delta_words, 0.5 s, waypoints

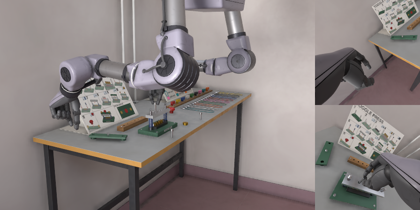R -10 347 1554, -6 100 -7, -76 0 64, 2, tips 15 35 125, 21 58 126, 5 45 64, -12 43 57, -28 39 52. L -284 315 1067, 10 99 10, 71 0 -70, 15, tips 15 -25 124, 22 -67 126, 5 -44 74, -11 -40 66, -27 -38 59. Base. Camera 496, 0 23 97, 100 0 0

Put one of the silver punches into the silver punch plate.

R down 6 near 2 tipaway 4 tipright 3 close 1t502508498i499493498m500500500r500500500l500500500 L right 0t500500500i500500500m500500500r500500500l500500500
